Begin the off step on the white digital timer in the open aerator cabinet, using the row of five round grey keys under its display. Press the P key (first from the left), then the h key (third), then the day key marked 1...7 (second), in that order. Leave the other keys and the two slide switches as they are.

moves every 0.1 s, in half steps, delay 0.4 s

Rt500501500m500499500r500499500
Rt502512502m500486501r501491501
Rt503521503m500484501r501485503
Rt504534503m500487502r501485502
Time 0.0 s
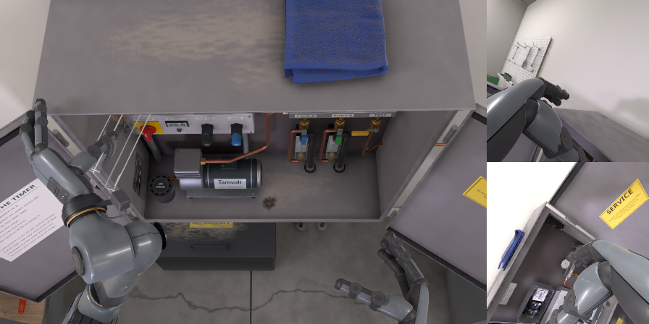C568 R537711287431512572570535562096t517487622i529606624m506607625r482607621e576765184 L423693340510531595588541477096t517513622i529394624m506393625r482393621e412773272

Rt504533500m500485499r501485501
Rt504531497m500485498r501485500
Rt504527495m500485498r501485499
Rm500486496r501485498
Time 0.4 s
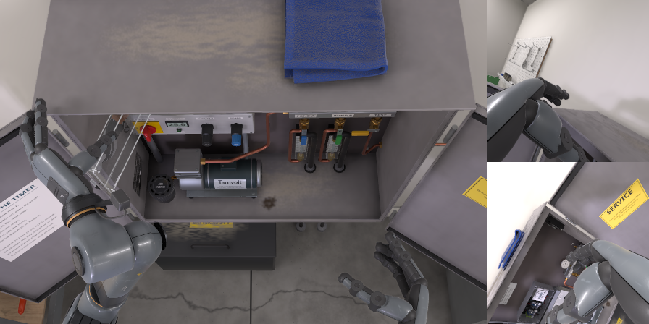C568 R537711287431512572570535562080t519503625i529606624m506593626r483595623e576765184 L423693340510531595588541477096t517513622i529394624m506393625r482393621e411773272

Rm500486496r501485497 L500500500
Rm500486495r501486496
Rm500487494r501486495
Rm500488493r501487494
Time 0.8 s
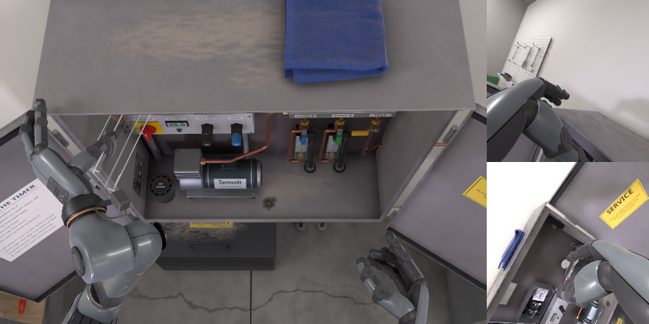C568 R537711287431512572570535562033t524541622i529606624m506575624r485576623e576765184 L423693340510531595588541477096t517513622i529394624m506393625r482393621e411773272

Rm500488493r501487494
Rm500489492r501488493
R495504504501500497500m500490491r501489492
R487510510502498495500m500490491r501489492
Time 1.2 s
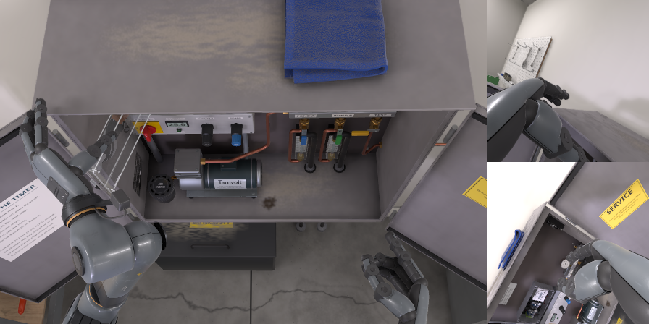C568 R537711287431512572570535562018t525547621i529606624m506558617r486558618e576765184 L423693340510531595588541477096t517513622i529394624m506393625r482393621e411773272

R475522522505496487500m500491490r501490491
R459536536509496481500m500492490r501491490
R445550548510494474500m500493490r501491490
R436558557510492469500m500494489r500492490
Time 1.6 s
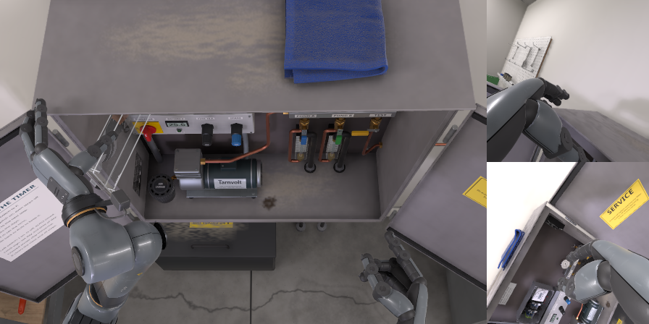C568 R537712288431512572571534562011t525547621i529606624m506543606r488542608e576765184 L423693340510531595588541477096t517513622i529394624m506393625r482393621e411773272

R433562560512492468500m500494489r500493489e489512535
R433564560514492468500m500496491r500495490e483516540
R431564561513492466500m500499493r500497492e481516546
R432564563513492466500m500500495r500499494e477514552
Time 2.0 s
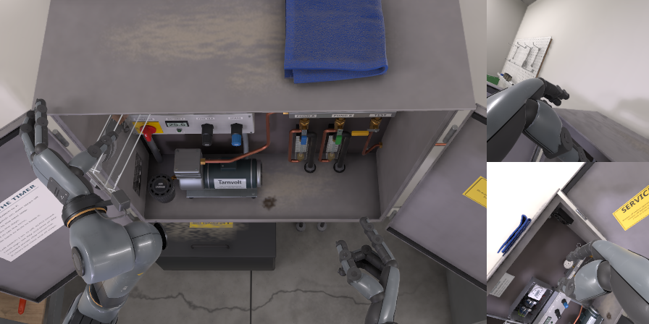C568 R527720296431519570572519567005t525547621i529606623m506533593r488530596e576765186 L423693340510531595588541477096t517513622i529394624m506393625r482393621e412773272

R433562565513492466500m500501496r500500495e473514553
R433562565513492466500m500502496r500501496
R439554560513492470500m500502496r500501496
R451544552509494476500m500502496r500501496
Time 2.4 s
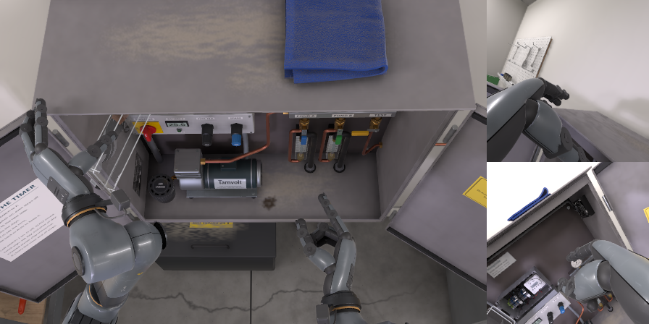C568 R513734310433529568569494572003t525547621i529606623m506529582r489524584e573768195 L423693340510531595588541478096t517513622i529394624m506393625r482393621e412773272

R459536545508496479500m500502496r500501496e445538533
R459536546508494479500m500502496r500502496e383590517
R458540554509494476500m500502496r500502496e340602510
R455544561510494474500m500502497r500502496e351568514
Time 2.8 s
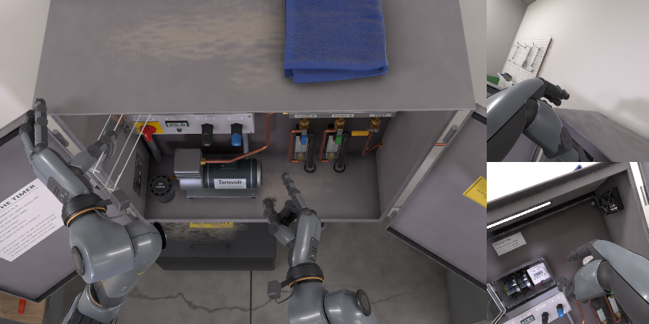C568 R499747323436539567561472574005t525547621i529606623m506531576r489525578e567770206 L423693340510531595588541478096t517513622i529394624m506393625r482393621e411773272

R452546574513494470500m500503497r500502496e391524531
R450546585514494468500m500503497r500502496e435492551
R456540594514492468500m500503497r500502497e476466570
R465534599514492468500t500501499m500503497r500502497
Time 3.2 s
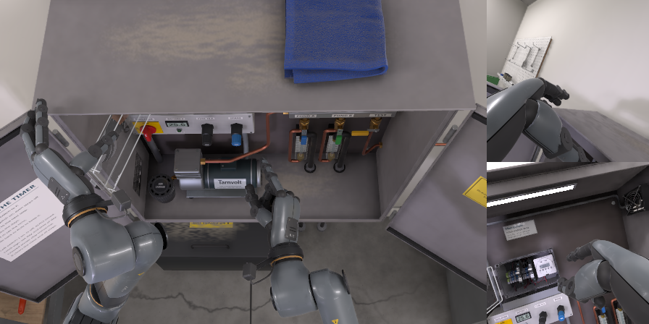C568 R491756334441545567552458575006t525547621i529606623m506534571r488527572e546784211 L423693340510531595588541478096t517513622i529394624m506393625r482393621e412773272

R476524589511494471500m500503497r500503497
R488512576509496476500t500501499r500503497
R495502553506496484500t500501499r500503497
R501498532505498491500r500503497
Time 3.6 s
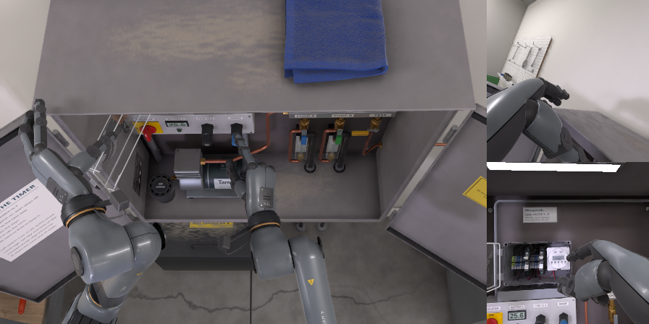C568 R481765353448552568535440572008t525547621i529606623m506538567r488529568e531784222 L423693340510531595588541478096t517513622i529394624m506393625r482393621e411773272

R505498515503500497500r500503497
Rr500503497
Rr500503497
hold
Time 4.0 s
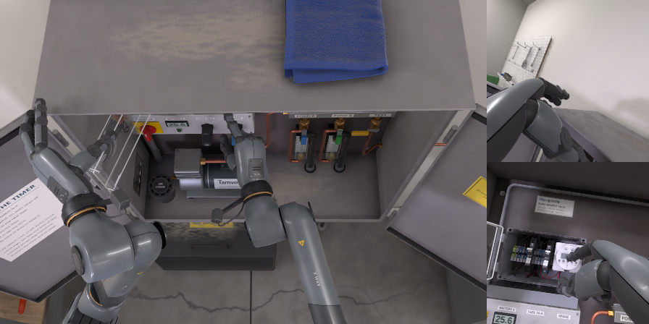C568 R478768367454556569522432570008t525549619i529606623m506540565r487533563e532771237 L423693340510531595588541477096t517513622i529394624m506393625r482393621e412773272

hold
R489506505
R474514510
R469514514t500500499
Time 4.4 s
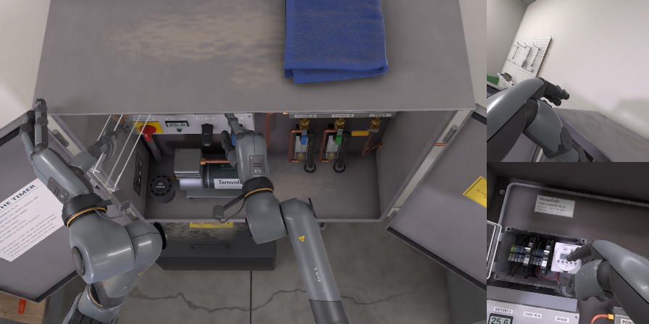C568 R478768369455555570522431569008t525549619i529606623m506540565r487537559e532769238 L423693340510531595588541477096t517513622i529394624m506393625r482393621e412773272

R475512513
R483508512t500501499
R492504512t500502499
R498500516
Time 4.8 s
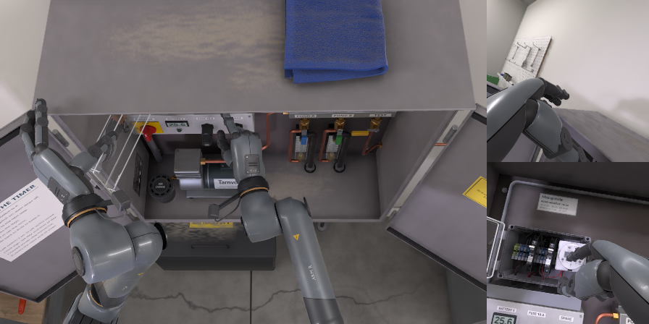C568 R475770370455555570522431569008t525549619i529606623m506540565r487538559e530769239 L423693340510531595588541477096t517513622i529394624m506393625r482393621e412773272

R501500522
R499500522
R500504520499500498500
R498506505e495504498
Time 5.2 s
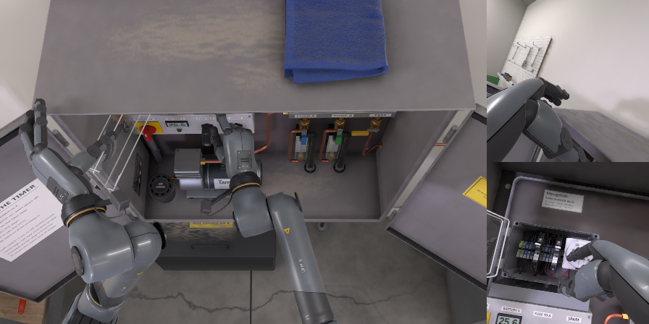C568 R472771373455555570522431569006t525550618i529606623m506540565r487538559e526767242 L423693340510531595588541477096t517513622i529394624m506393625r482393621e412773272

R499508487
R509506481 L500504509
R522500481
R527496486
